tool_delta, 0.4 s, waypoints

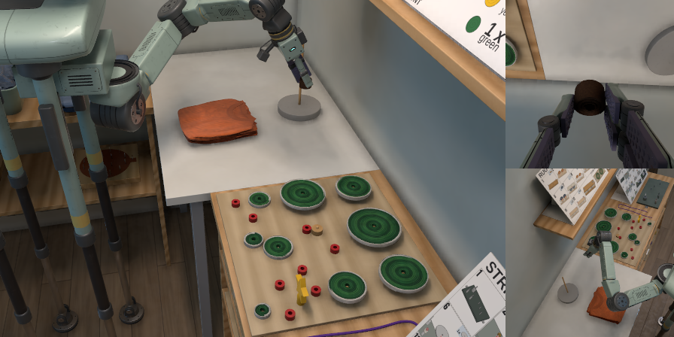R 142 681 1323, 44 89 12, -27 0 96, 33. Base. Camera 1728, 0 60 80, 100 0 0

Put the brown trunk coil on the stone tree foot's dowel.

R443638480499500500489 B500500500
